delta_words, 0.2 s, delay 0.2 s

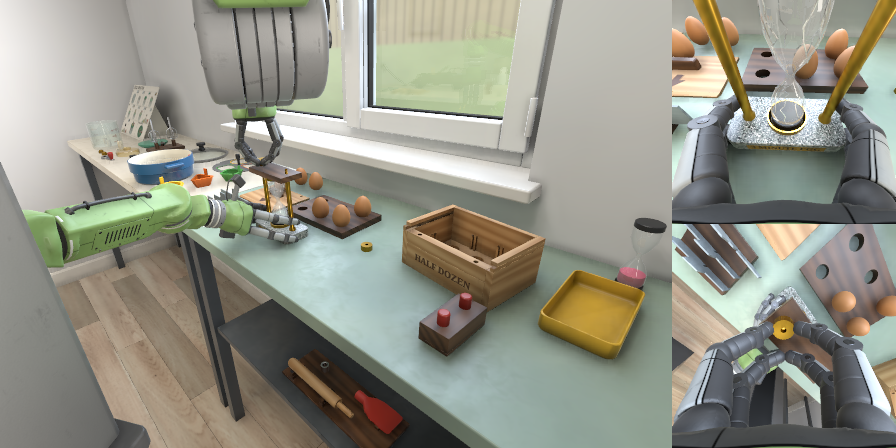R -180 213 814, 0 100 1, 100 0 8, 19, tips 18 -18 147, 18 18 146, -18 8 143, -18 -6 143. L -160 360 792, 66 42 62, 69 0 -73, 102, tips 18 64 149, 18 -55 151, -18 -72 146, -18 80 143. Base. Camera 390, -2 43 90, 100 4 0

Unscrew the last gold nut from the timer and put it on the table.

R right 3 up 8 near 1 tipnear 1 ccw 8 close 15t500510496i500490496m500499499r500502499 L right 0 tipaway 0 close 15t500496501i500516501m500525506r500468509 B500500500
